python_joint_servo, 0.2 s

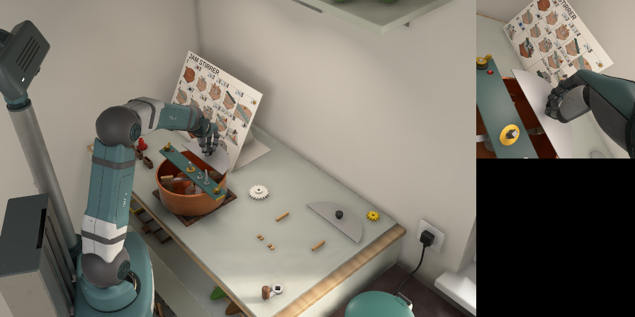R joints -55 20 106 17 0, 376 480 168, 0 0 -100, 57 82 0, 15, tips 15 31 124, 24 60 125, 5 62 125. Torso joints 624. Base. Camera 261 -898 1270, 12 76 -64, 98 -18 -4
arm.servo_j([-0.962, 0.349, 1.848, 0.300, 0.002])
arm.gripper.move(0.015)
arm.move_thumb(0.015, 0.031, 0.124)
arm.move_index(0.024, 0.060, 0.125)
arm.move_middle(0.005, 0.062, 0.125)
torso.move(0.624)
base.move(0.000, 0.000, 0.000)

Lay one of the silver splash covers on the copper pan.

arm.servo_j([-0.949, 0.355, 1.845, 0.296, -0.002])
arm.gripper.move(0.001)
arm.move_thumb(0.016, 0.053, 0.116)
arm.move_index(0.022, 0.049, 0.121)
arm.move_middle(0.005, 0.051, 0.120)
